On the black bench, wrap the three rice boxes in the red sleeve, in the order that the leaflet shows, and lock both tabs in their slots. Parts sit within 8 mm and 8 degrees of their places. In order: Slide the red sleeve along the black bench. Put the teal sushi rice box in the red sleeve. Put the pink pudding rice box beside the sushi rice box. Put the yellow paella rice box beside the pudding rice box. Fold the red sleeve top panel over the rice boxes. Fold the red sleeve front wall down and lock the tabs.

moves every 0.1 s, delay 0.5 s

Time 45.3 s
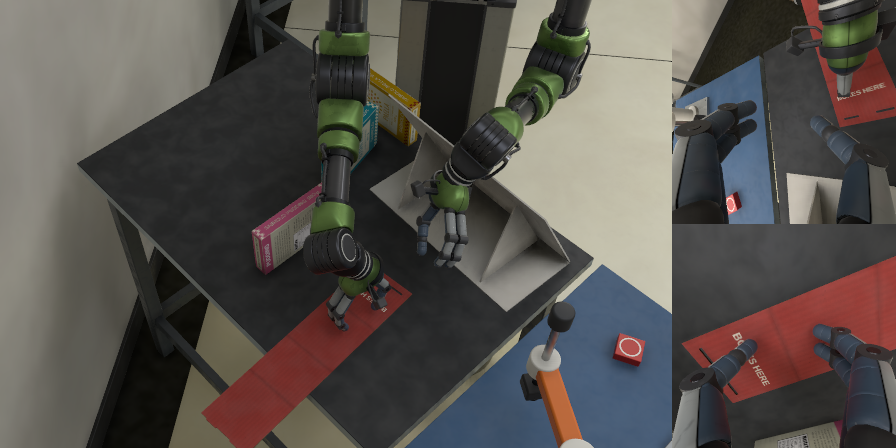C552 R514855469495599489414491449061t500461645i512538647m488540647e505773548 L543813476476573436458551575059t500539646i512462646m488462646e608785569

R489502512
R485502518
R483502522t500501500
R481502525
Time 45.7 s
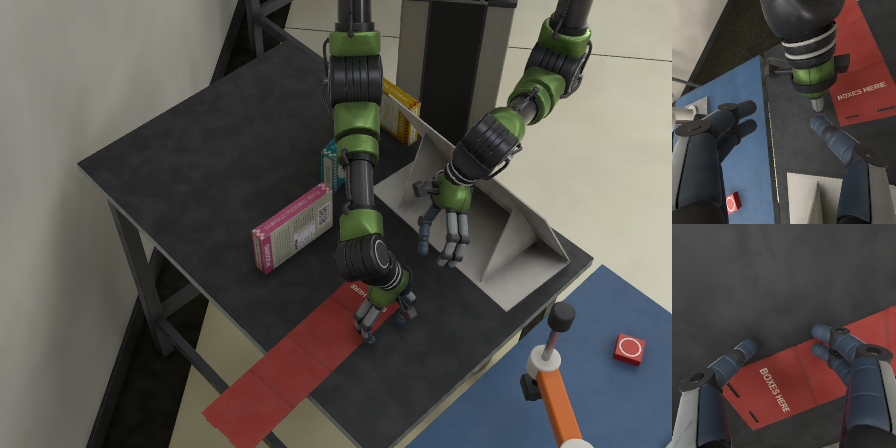C552 R521857464494599486414488450061t500461645i512538646m488539647e508770544 L543814476476573437458551575059t500539646i512462646m488462646e608785569

R481502526
R480502525
R480502524
R482502520
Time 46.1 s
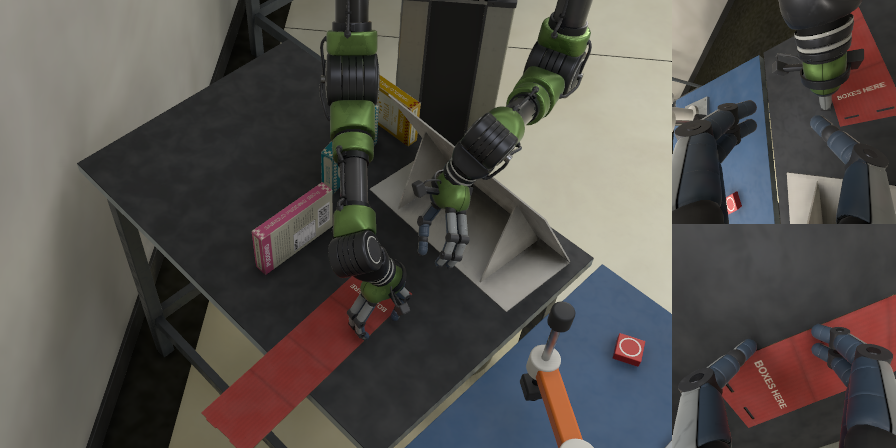C552 R517857469495599485414488450061t500461645i512538646m488538647e506774550 L543813476476573437458551575059t500539646i512462646m488462646e608785569

R485502517t500499500
R491502511
R495502506
Rt500499501
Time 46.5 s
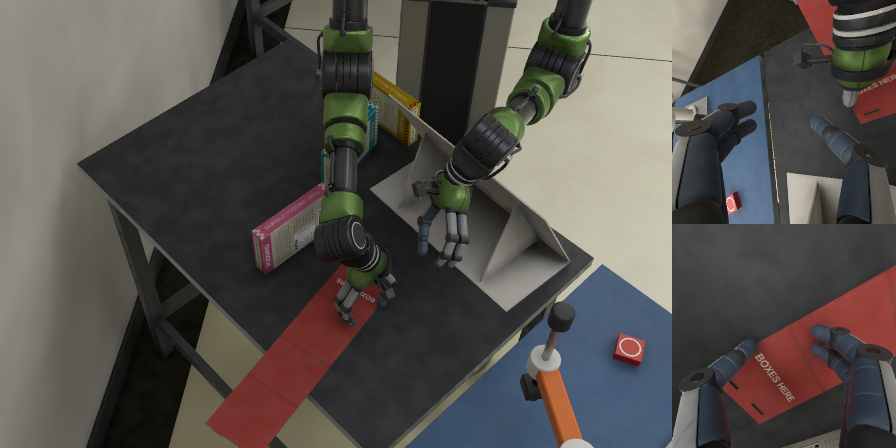C552 R511857476495599485414488450060t500461645i512538646m488538647e505778557 L543813476476573437458551575059t500539646i512462646m488462646e608785569

hold
hold
R499492502
R497482501500501501500 L500500504
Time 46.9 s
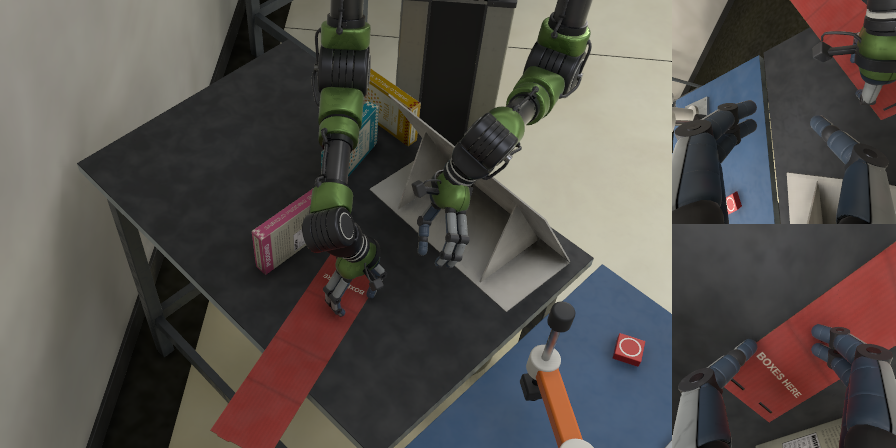C552 R507857481495599485414488450060t500461645i512538646m488538647e503780563 L543813476476573437458551575059t500539646i512462646m488462646e608785569

R488468494501507499500 L498495517500498503500
R477460487504513497500t500501499 L494489534500496507500
R464455479506520495500 L485484552500494511500
R456454475507523494500 L476482563502493513500
R452454473507526494500 L466485567504492514500
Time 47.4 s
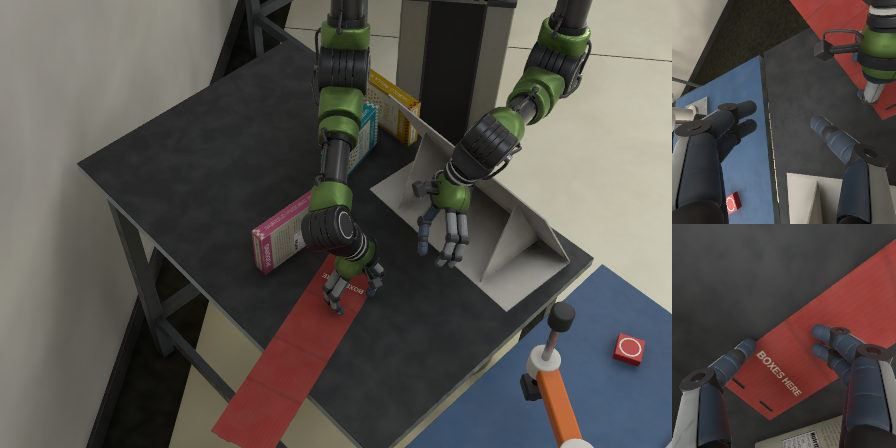C552 R507856481495599486414488450061t500460646i512538646m488538647e503780564 L543814476476573437458551575059t500539646i512462646m488462646e608785569

R451453473507526494500 L459488566507492515500
R451453474507527494500 L454493563509493515500
R451452475507526494500 L451496562510493514500
R451452476507526493500 L450498561511493513500
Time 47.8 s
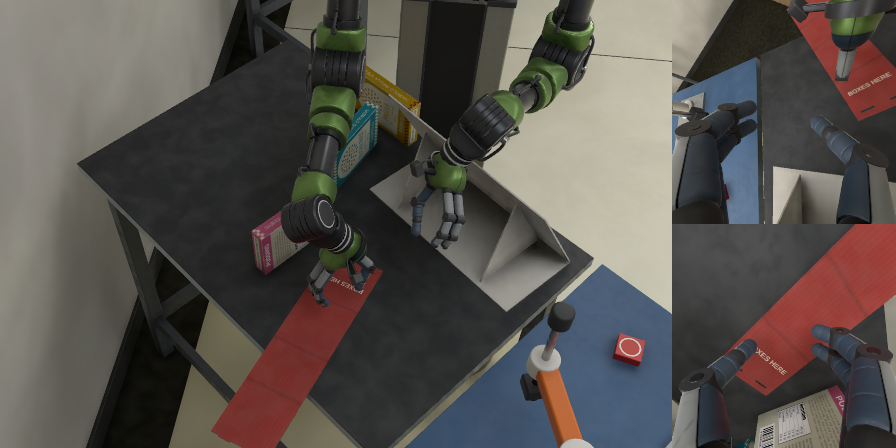C552 R496840475497600492406495467060t500461645i512538646m488538647e499778558 L539809491472571435449546573059t500539646i512462646m488462646e614786579

R451451477507526493500 L449499562512493513500
R451451478507527494500 L450501562512494513500
R452450479506527494500 L451504564512494512500
R452449480506527494500 L456510565512494510500
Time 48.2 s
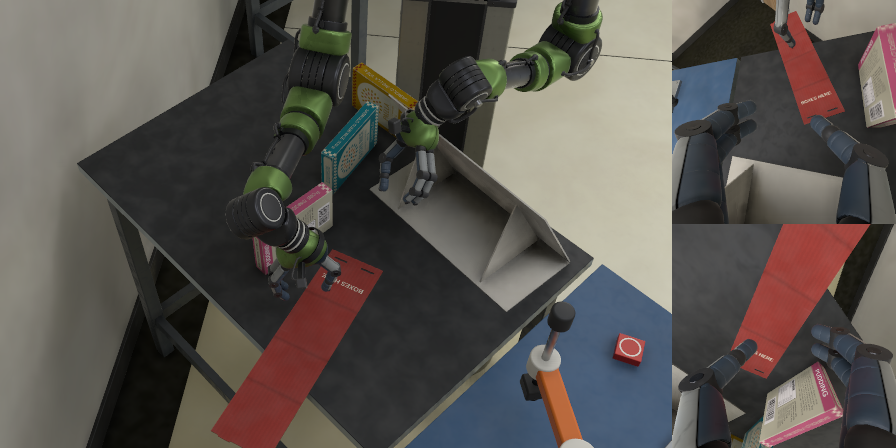C552 R481826467503600499400503495060t500461645i512538646m488538647e491772550 L526805510467572438437532571059t500539646i512462646m488462646e619786584

R453448481506526494500 L463517567513494507500
R453448482506526494500 L480524568513494502500
R455449484506526494500 L497530569513494497500
R461455487505523495500 L516532567512494493500
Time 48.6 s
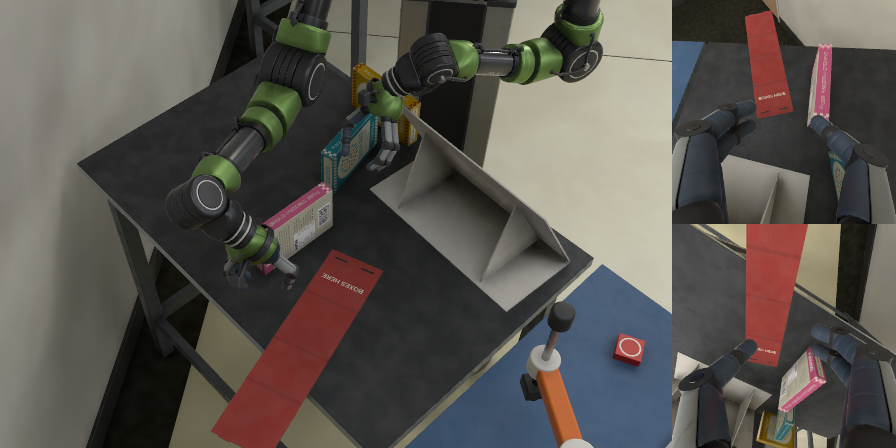C552 R462807458513599506405511531060t500461645i512538646m488538647e477758538 L506805534461575446427511567059t500539646i512462646m488462646e618786583

R470464490503519496500 L529532563512494491500
R483478495502512498500 L532526553510495491500
R493489498 L529521540509496492500
L518512524505497495500
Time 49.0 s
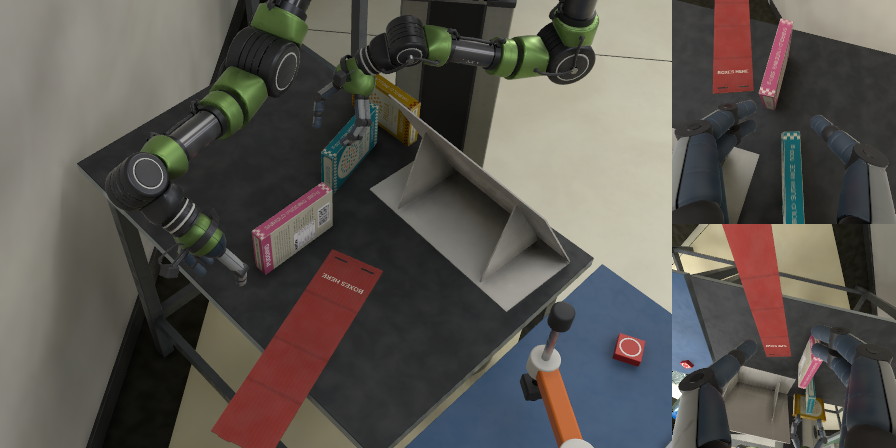C552 R445789452524597508421514559060t500461645i512538646m488538647e465744531 L498812557463581455421498562059t500539646i512462646m488462646e616787582

L510507511
hold
hold
hold
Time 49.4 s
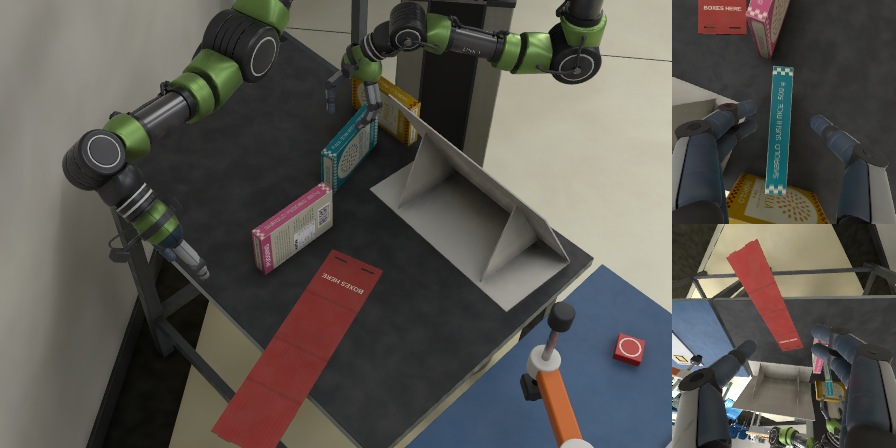C552 R437780449529596507433515573060t500461645i512538646m488538647e459736529 L507822577474589463417499556059t500539646i512462646m488462646e622786582

hold
hold
hold
R503500501
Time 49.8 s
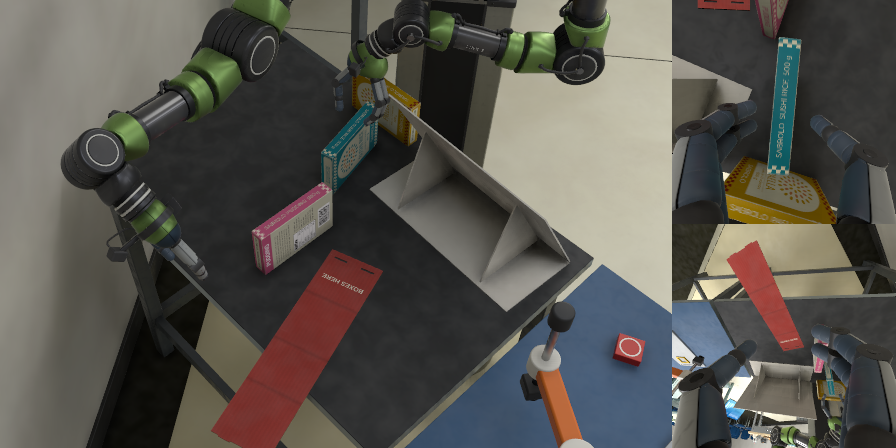C552 R437779449529596507433515573060t500461645i512538646m488538647e459735529 L510823579477590464416500555059t500539646i512462646m488462646e623786581

hold
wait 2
L498514497t500496500i500504500m500504500
L496526493501501500500t500488500i500512500m500512500
L495533491t500488500
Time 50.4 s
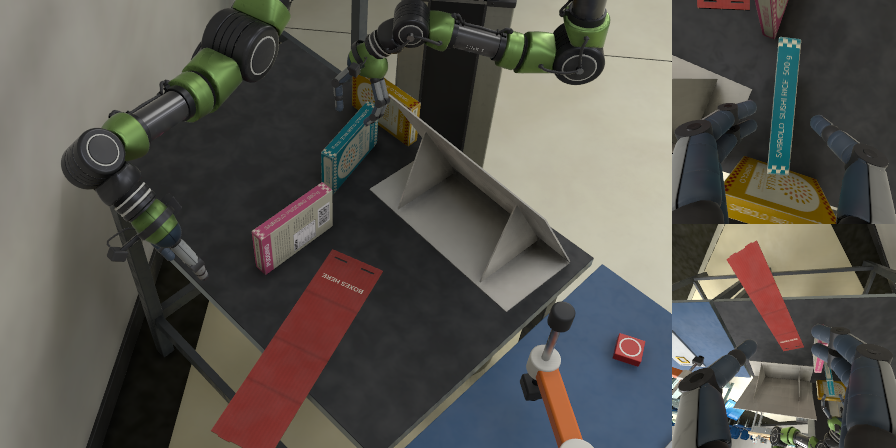C552 R437779449528596507433515573060t500461645i512538646m488538647e459736529 L510823579477591464416500555059t500539646i512462646m488462646e623786581

L495528491t500488500i500512500m500512500
L497518495t500495499i500504500m500504500
Lt500493498i500505499m500505499
L501503500t500497500i500503500m500503500
Lt500499501i500504501m500504501
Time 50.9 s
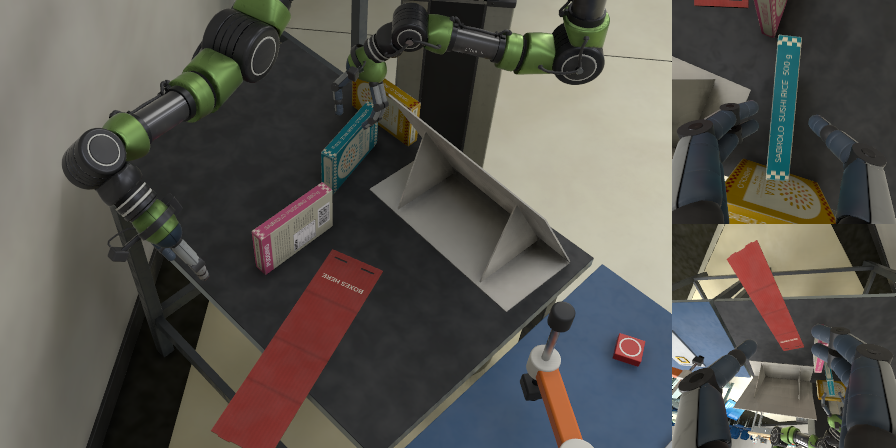C552 R437779449528596507433515573060t500461645i512538646m488538647e459736529 L509828578477591465417500555045t500532646i512469646m488469646e622786582

Lt500494498i500505499m500505499
Lt500484493i500512496m500512496
Lt500478490i500516494m500516494
Lt500481492i500515495m500514495
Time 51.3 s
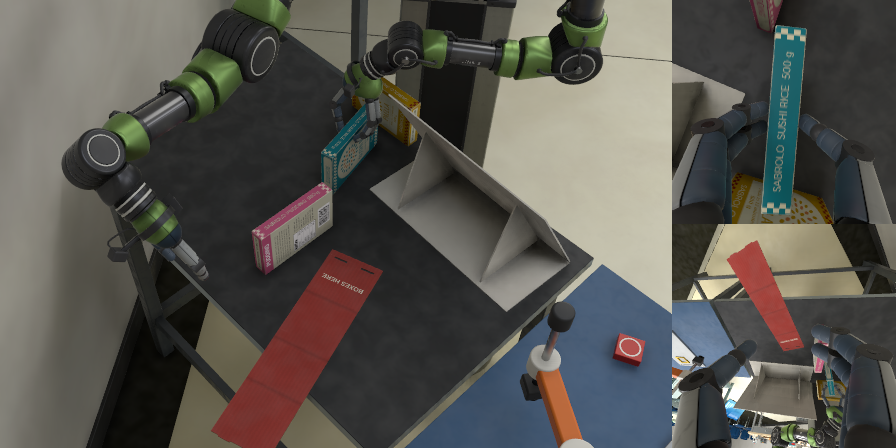C552 R437779449528596507433515573060t500461645i512538646m488538647e459736529 L507834576477591465417500556029t500523645i512476646m488476646e621786582

Lt500479492i500517494m500517494
L501495501
L501487501
L498476498495504500500
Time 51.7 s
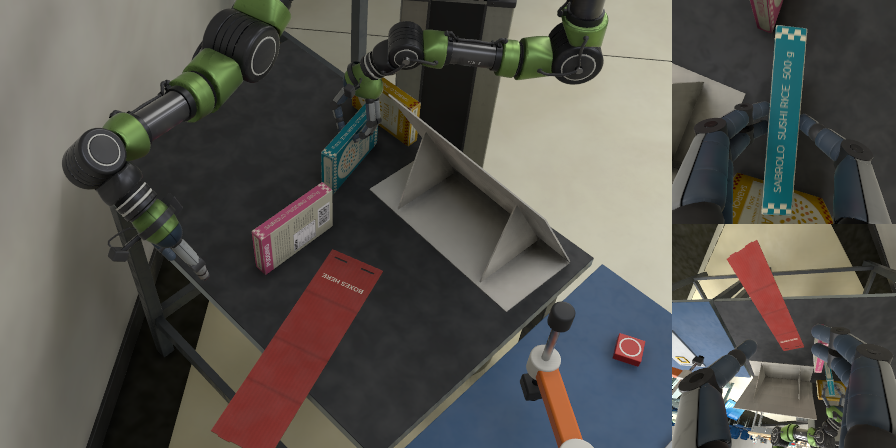C552 R437779449528596507433515573060t500461645i512538646m488538647e459736529 L507834576477591465417500556026t500521644i512478646m488478646e621786582

L494469493487510500500
L490464488479518500500
L487463484473523500500
L485462481470526499500
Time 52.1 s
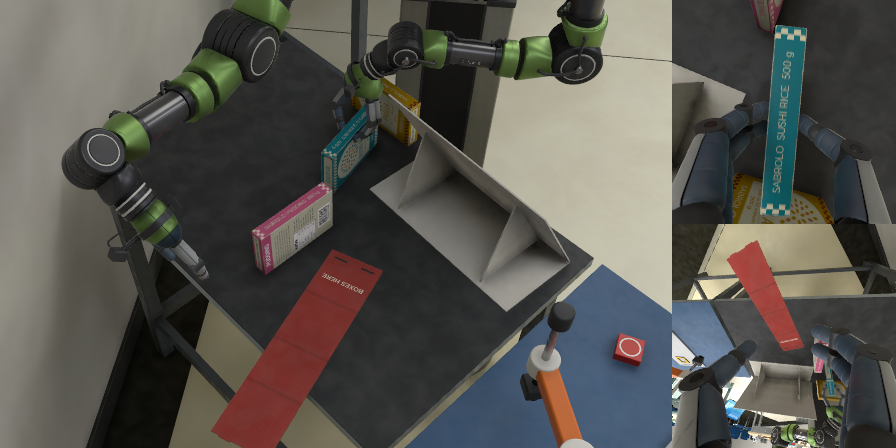C552 R437779449528596507433515573060t500461645i512538646m488538647e459736529 L507833576477591465417500556025t500521644i512478646m488478646e621786582

L485464479468526499500
L487466476468526499500t500480492
L488468473467526499500
L489468469467526498500
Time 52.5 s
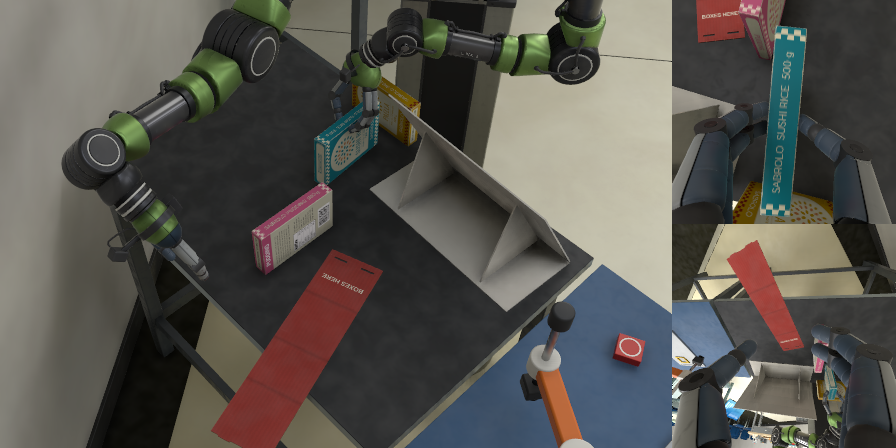C552 R437779449528596507433515573060t500461645i512538646m488538647e459736529 L504822571470583452428513568025t500521644i512478646m488478646e619786582

L489468466467527496500
L491467461467528493500
L493468458468530490500
L500472454469531487500
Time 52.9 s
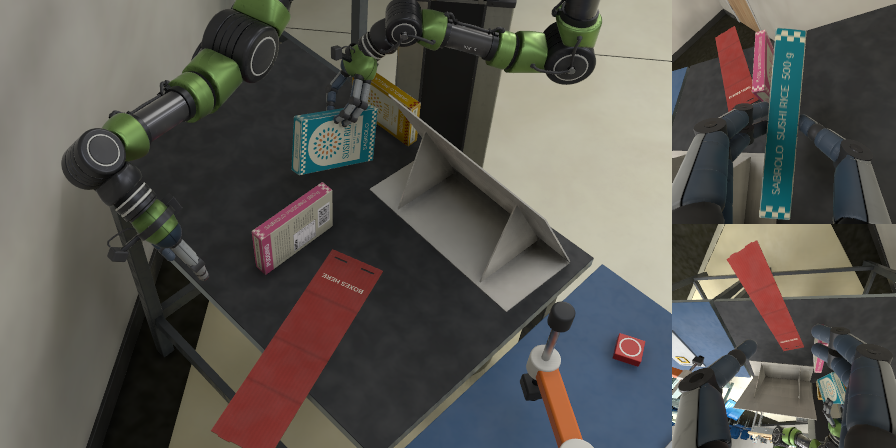C552 R437779449528596507433515573060t500461645i512538646m488538647e459736529 L498809563453562437451541577025t500521644i512478646m488478646e618786582

L508481452470532485500
L518491451471532484500
L526502452471532483500
L531510453471532483500
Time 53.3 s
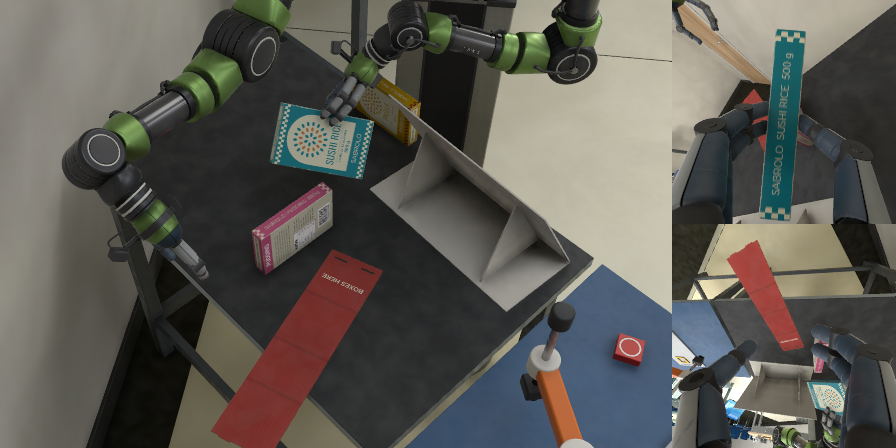C552 R437779449528596507433515573060t500461645i512538646m488538647e459736529 L494799551436543436475568569025t500521644i512478646m488478646e618786582

L532516453470533483500
L532519452470533484500
L532521452471533484500
L533522453471532484500
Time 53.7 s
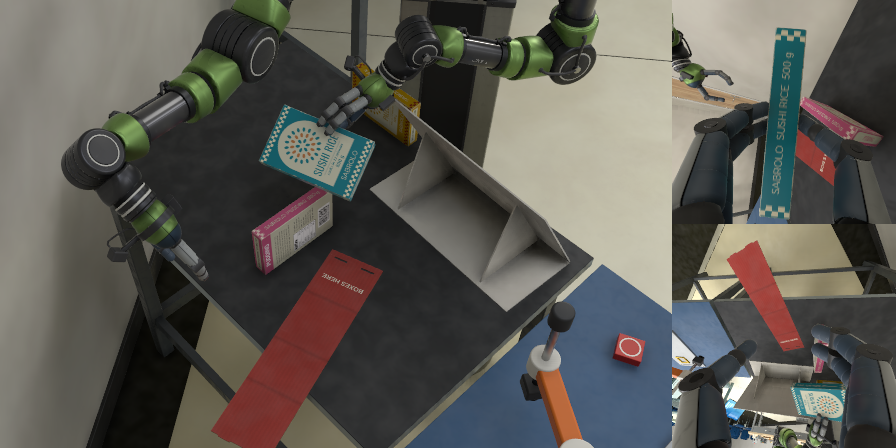C552 R437780449528596507433515573060t500461645i512538646m488538647e459736529 L496793534421535450512589544025t500521644i512478646m488478646e616787582

L534523455471533485500
L537523459473533485500
R502499502 L540520464474534485500
L541517469476533484500
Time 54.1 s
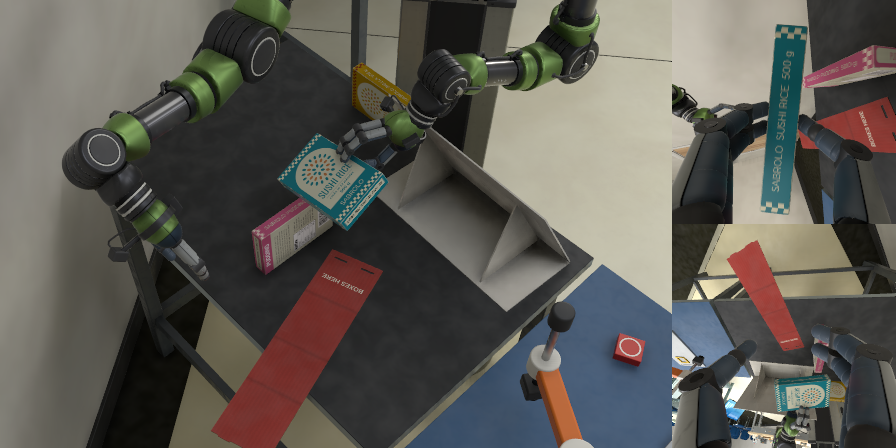C552 R437779449528596507433515573060t500461645i512538646m488538647e459736529 L508799516411539474541591496025t500521644i512478646m488478646e616787582

L541514472478533484500
L536512473481533483500
L530510474483532482500
L518508474485531480500
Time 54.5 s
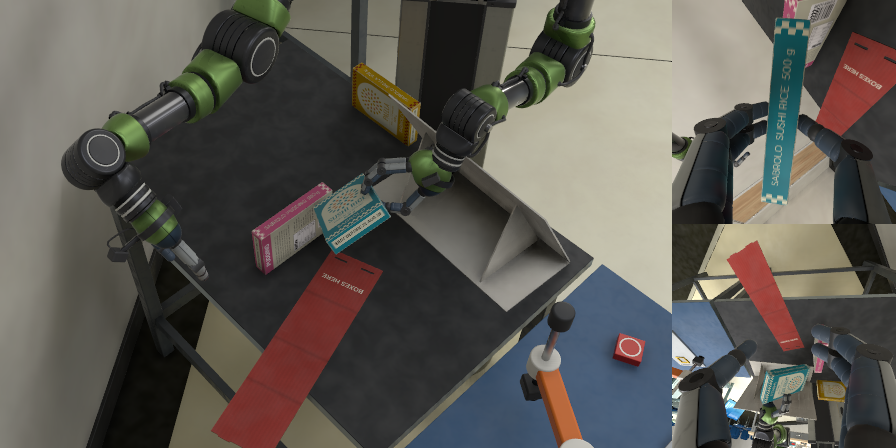C552 R437780449528596507433515573060t500461645i512538646m488538647e459736529 L518807502413548494546577456025t500521644i512478646m488478646e614786579

L506506475486530478500
L492504477487529477500
L481502480488527476500
L471501484488526476500
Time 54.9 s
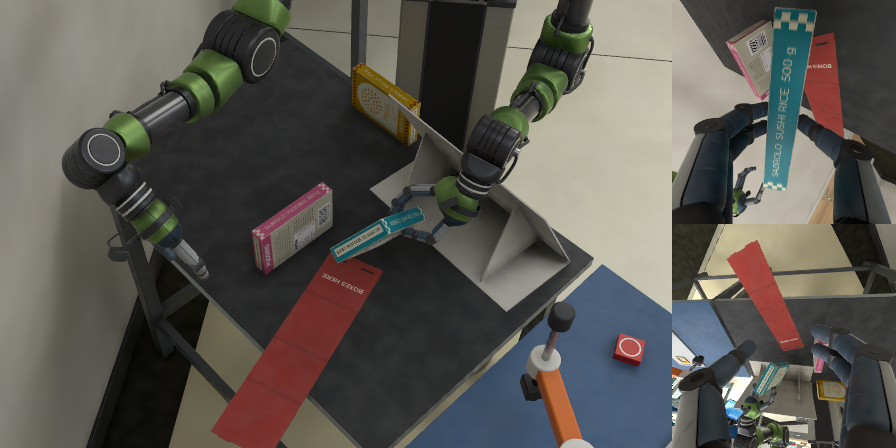C552 R437779449528596507433515573060t500461645i512538646m488538647e459736529 L531812492425565513534554423025t500521644i512478646m488478646e611786573

L464501488488524476500t500481493
L459503494488523475500
L456505500487523475500
L455507505486522475500
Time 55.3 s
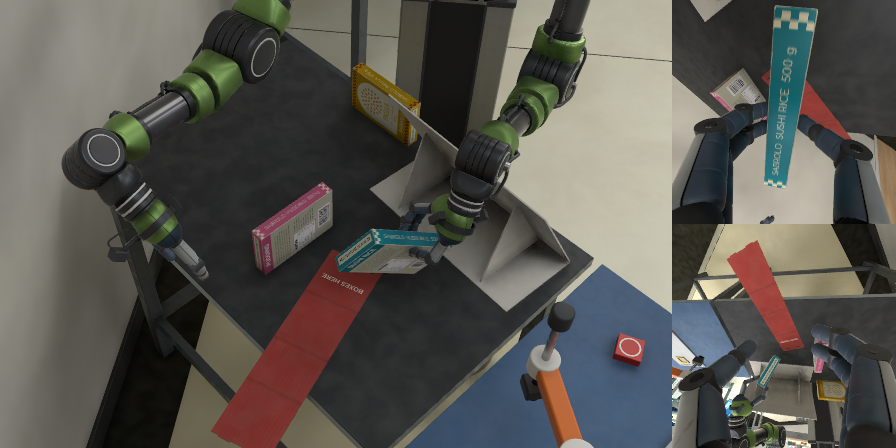C552 R437779449528596507433515573060t500461645i512538646m488538647e459736529 L532816483456587523511531406025t500521644i512478646m488478646e601782558

L455510509485522475500
L458513513485522476500i500516495m500516494
L460516516484522476500
L466518517485521479500t500481493
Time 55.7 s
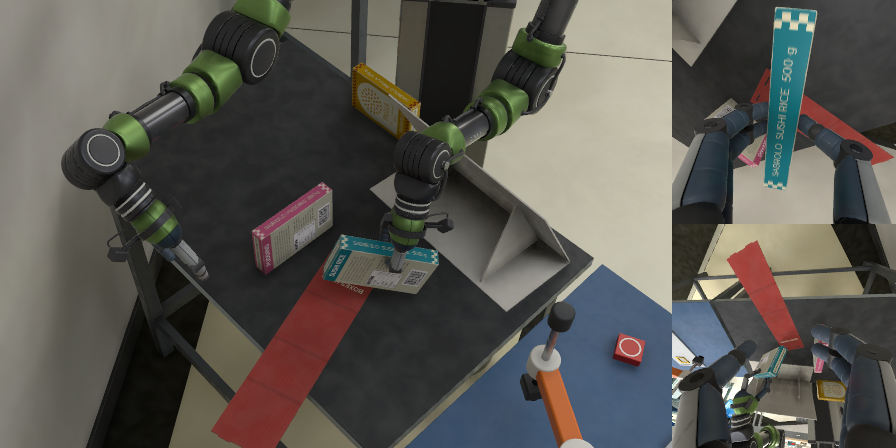C552 R437779449528596507433515573060t500461645i512538646m488538647e459737529 L519817480491598518490517402026t500521644i512478646m488478646e585775549

L474517516487518483500
L484513513491513488500
L493507508495507494500
hold
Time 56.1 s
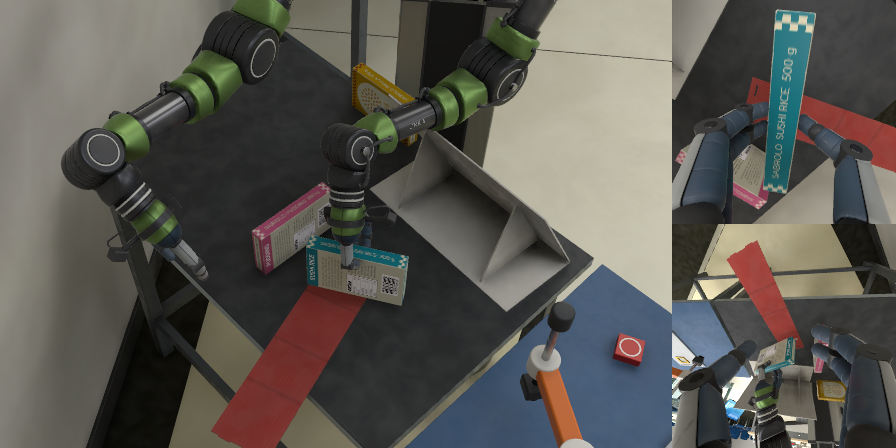C552 R437779449528596507433515573060t500461645i512538646m488538647e459737529 L505822483523597498468506406026t500521645i512478646m488478646e569768550

hold
Lt500482493i500515494m500514495
hold
L503498493501500501500
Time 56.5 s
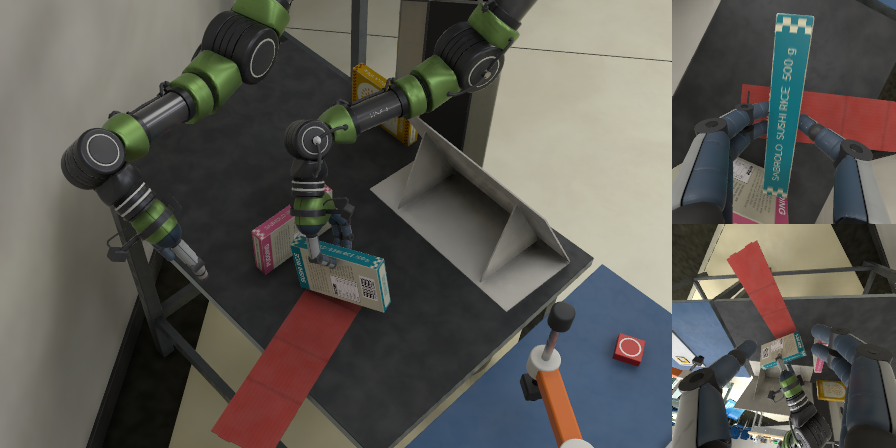C552 R437779449528596507433515573060t500461645i512538646m488538647e459737529 L498827487537591481452502412026t500521645i512478646m488479646e561763553

L507495478503499502500
L513492459506497503500
L518489445508497504500
L522487436510496505500
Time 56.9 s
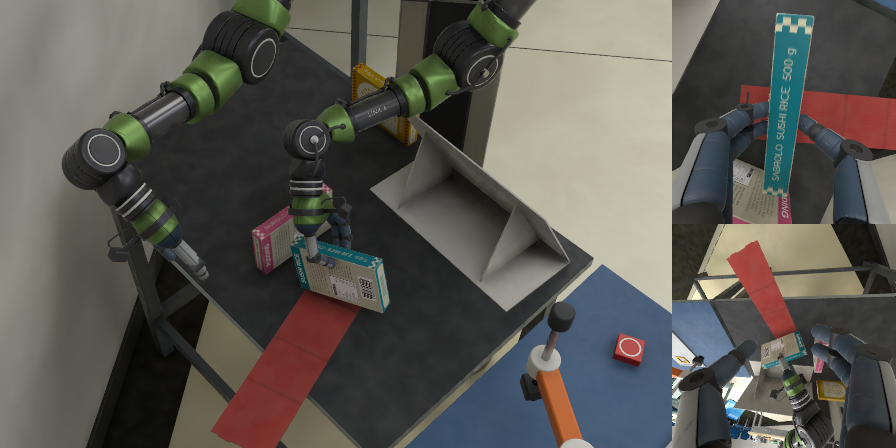C552 R437779449528596507433515573060t500461645i512538646m488538647e459737529 L498827487537591481452501412026t500521645i512479646m488478646e561763553

L526485434510497505500
L529483435510497506500
L532481438509497507500
L536478441507497509500t500481492m500515495
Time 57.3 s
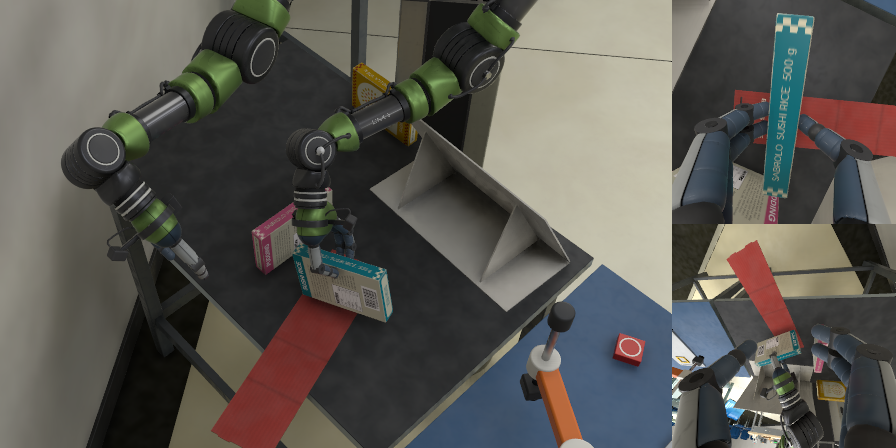C552 R437779449528596507433515573060t500461645i512538646m488538647e459737529 L501826475535593487454505412026t500521645i512479646m488479646e561759546

L538475445505497510500
L526483467504497509500
L500499502503499506500
L477514536
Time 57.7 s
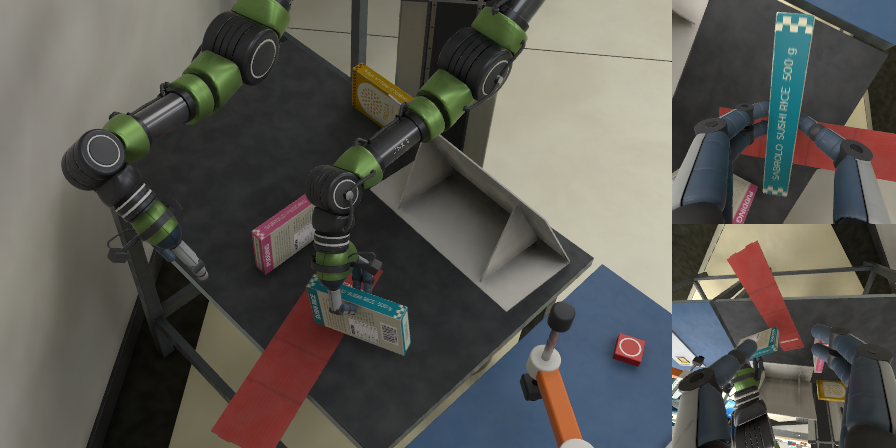C552 R437779448528596507433515573060t500461645i512538646m488538647e459737529 L509821453530596500456514411026t500521645i512479646m488479646e561746528

L465519557499502499500
L466517564495502498500
L471515567493502497500t500480492i500516494m500516494
L477513568491502498500
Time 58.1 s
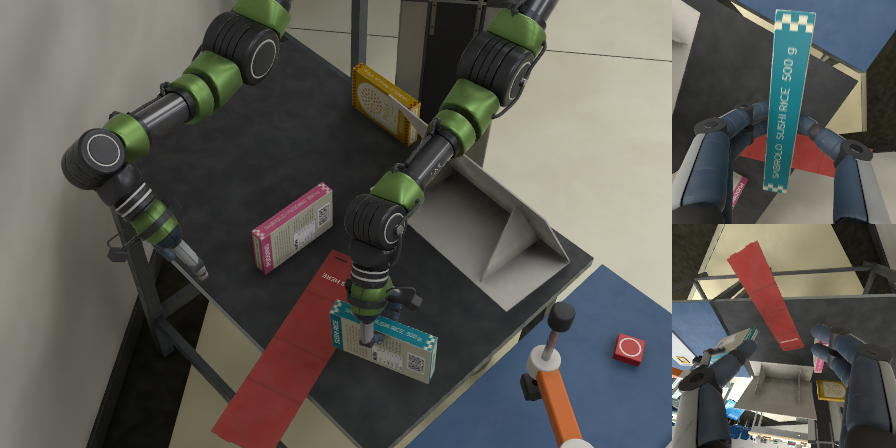C552 R438779448528596507433515573060t500461645i512538646m488538647e459737529 L517816439519598507458515410026t500521644i512478646m488478646e566741518

L481511569491502499500
L484509565492502499500
L487507556493502499500
L491504539495501499500
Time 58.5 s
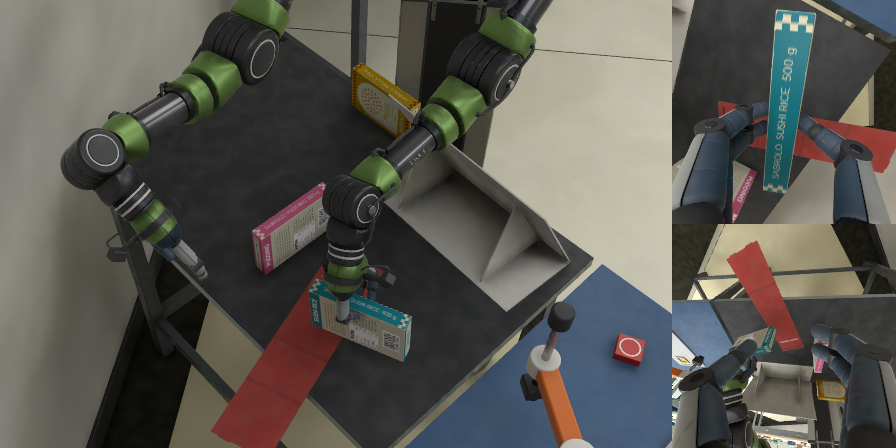C552 R437779449529596507433515573060t500461645i512538646m488538647e459737529 L505823459521598503456512411025t500521644i512478646m488478646e564754533

L495502521497501500500
hold
hold
hold
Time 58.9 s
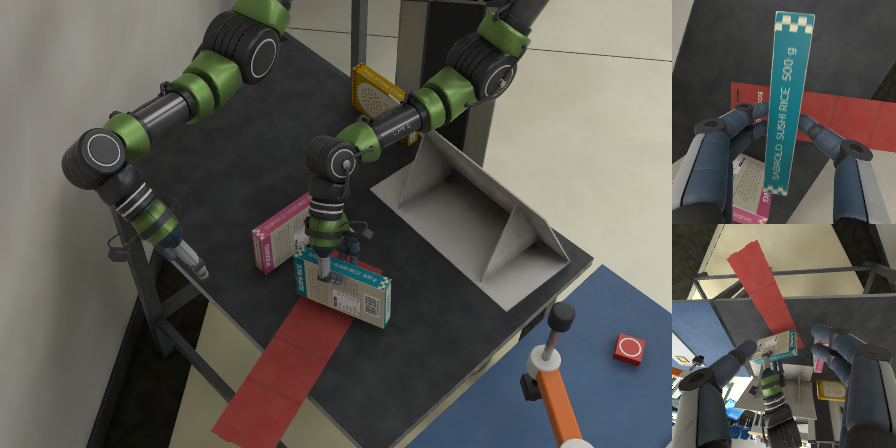C552 R438779449528596507433515573060t500461645i512538646m488538647e459737529 L500826481522597493454504411025t500521645i512478646m488478646e567766549

L502499501
hold
hold
L501499502
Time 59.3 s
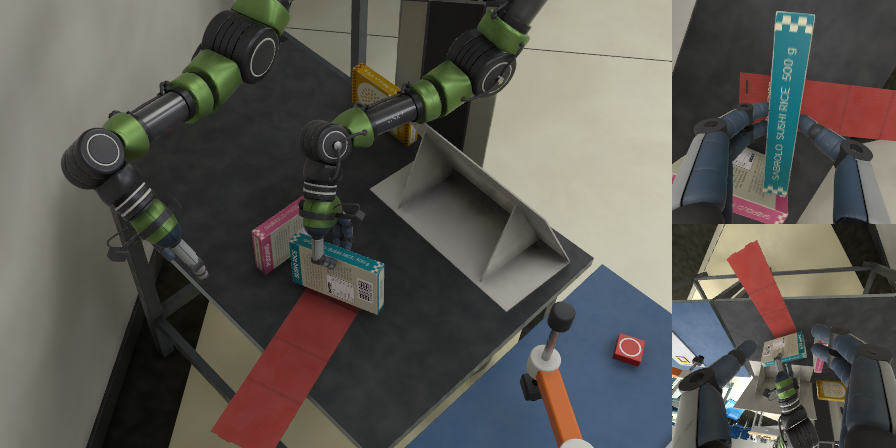C552 R437779449529596507433515573060t500461645i512538646m488538647e459736529 L498827486522597490453501412025t500521645i512478646m488478646e568768553

hold
hold
L506497486503499500500
L510494469505498501500
L515490448508498502500
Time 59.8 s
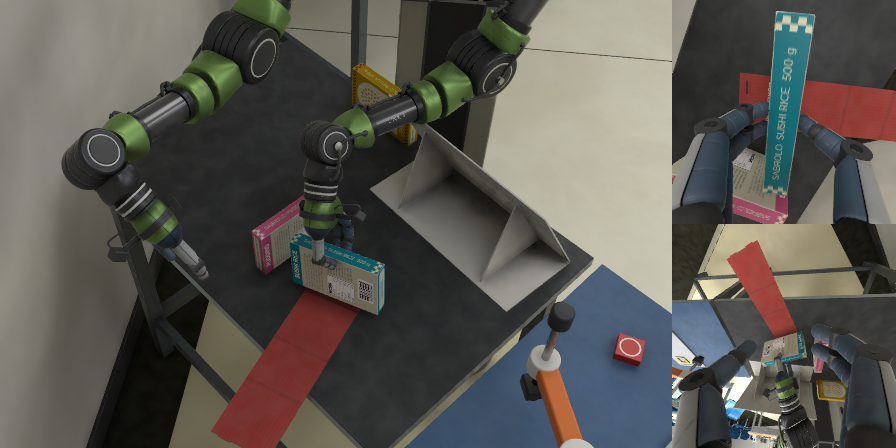C552 R437779449528596507433515573060t500461645i512538646m488538647e459737529 L498827486522597490453501412025t500521644i512478646m488478646e568768553

L518489438510498502500
L522486432511498503500
L526484432511497503500
L531481435510497504500
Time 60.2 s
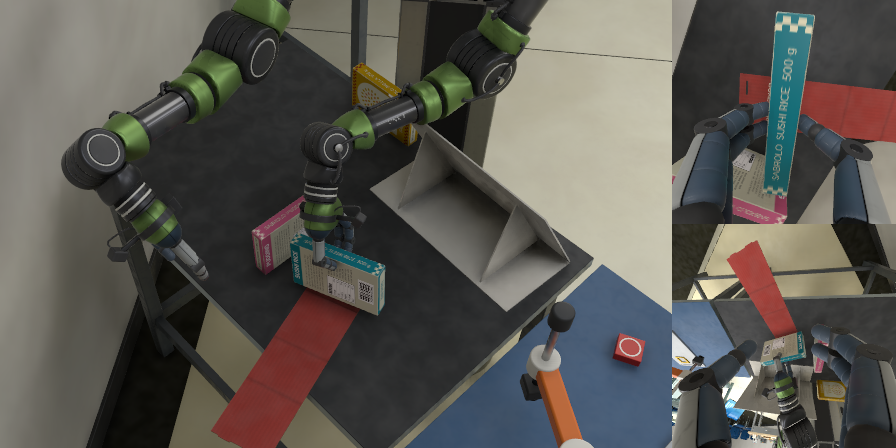C552 R437779449528596507433515573060t500461645i512538646m488538647e459737529 L499827482522597493454504411025t500521645i512478646m488478646e567766550

L533479443508498505500
L525483464506499505500
L511491489504499504500
L491503521501500502500
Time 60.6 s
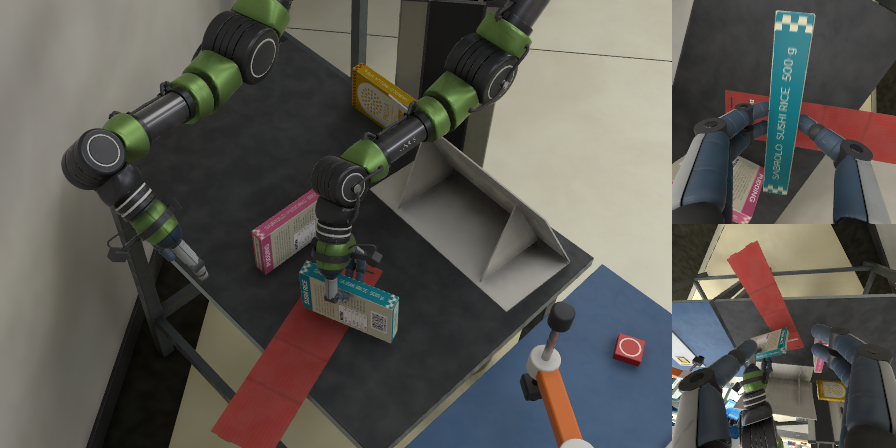C552 R437780448528596507433515573060t500461645i512538646m488538647e459737529 L506823460520598506456514411025t500521645i512478646m488478646e564753532

L477511544498502499500
L471516562495503498500
L472514568492503498500
L477512570491502498500
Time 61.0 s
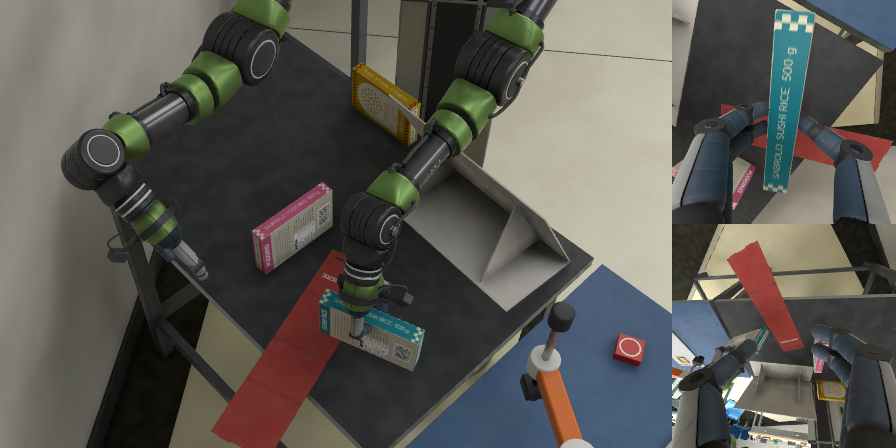C552 R437779448528596507433515573060t500461645i512538646m488538647e459737529 L513819445515598515457520412025t500521644i512478646m488478646e565741519

L482509569491502499500
L486507561492502499500
L490505549494502499500
L494503530496501500500
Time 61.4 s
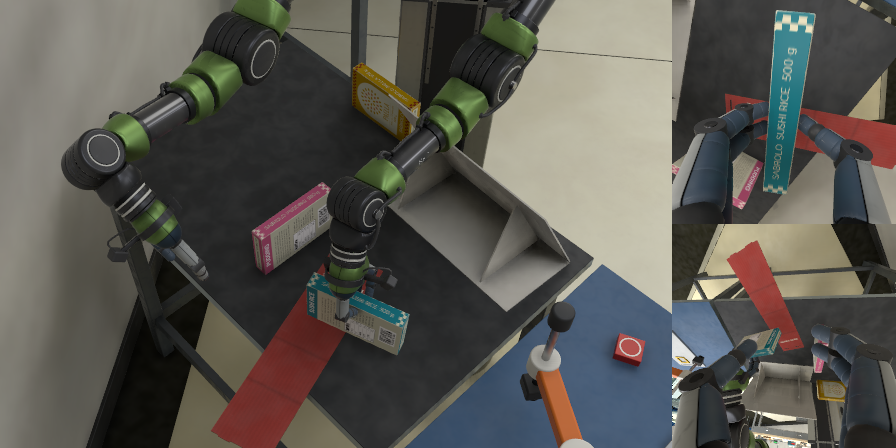C552 R437779449529596507433515573060t500461645i512538646m488538647e459737529 L506822459516598512456518412025t500521645i512479646m488478646e565749527

hold
L500500504
hold
hold
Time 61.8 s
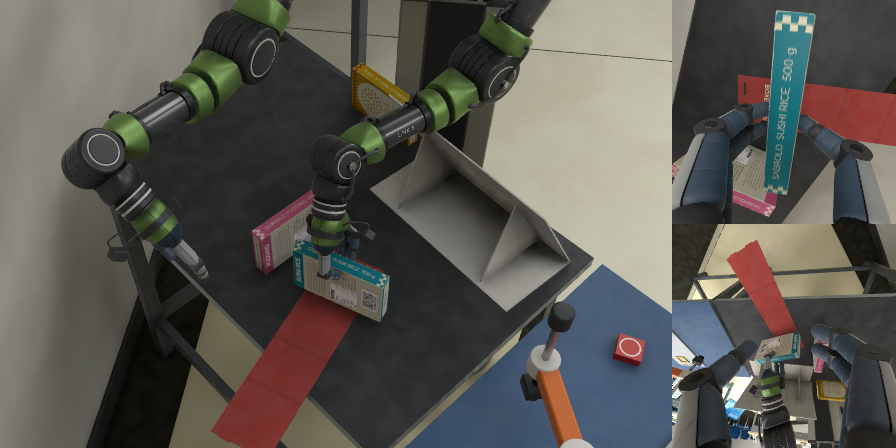C552 R437779449529596507433515573060t500461645i512538646m488538647e459737529 L500826481517598500454509412025t500521645i512478646m488478646e568765546

L501506501
L500512501501500500500
L500516502
L501513501
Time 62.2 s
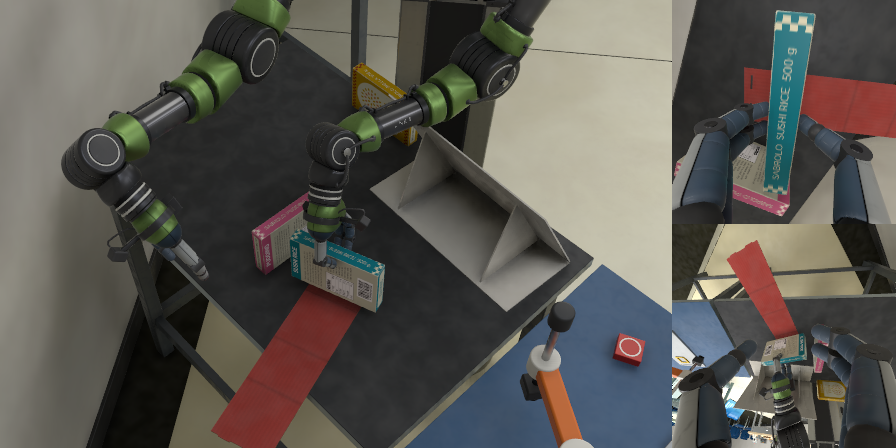C552 R437779449528596507433515573060t500461645i512538646m488538647e459736529 L498827486517598498453507412025t500521645i512478646m488478646e569768551

L501508501
L501504501
L501501501
hold
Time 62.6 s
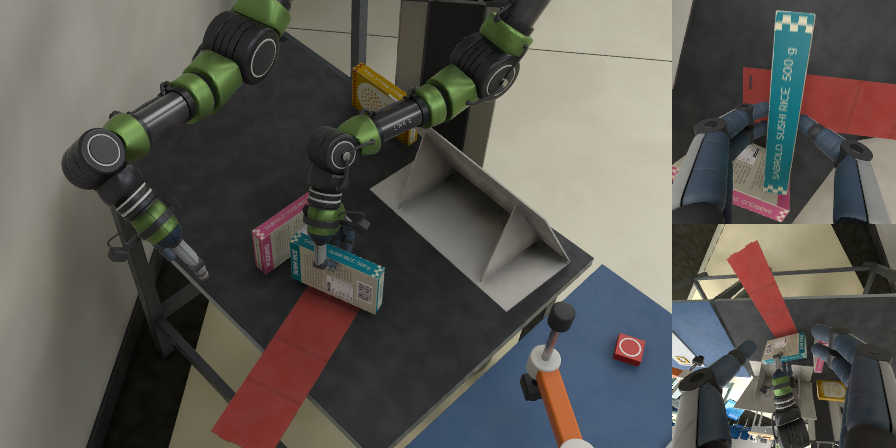C552 R437779449528596507433515573060t500461645i512538646m488538647e459737529 L498830486518598499453508412025t500521645i512478646m488478646e569767551

hold
hold
hold
L501499500
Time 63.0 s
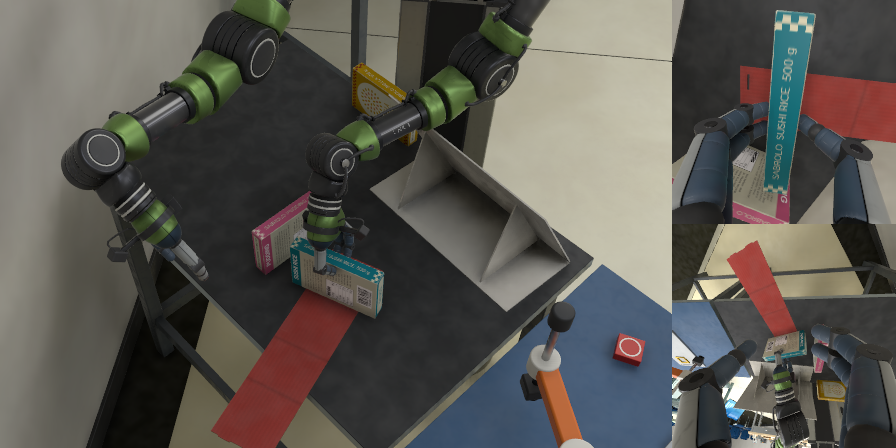C552 R437779449528596507433515573060t500461645i512538646m488538647e459737529 L498833486518598499453508412025t500521645i512478646m488478646e569767550

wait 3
L501501501t500490497i500509498m500508498
Lt500500501i500501500m500501500
Lt500501500i500499500m500499500
L502500501t500502500i500497500m500497500
L502498501t500503499i500496500m500496500
L501495501
L501490501
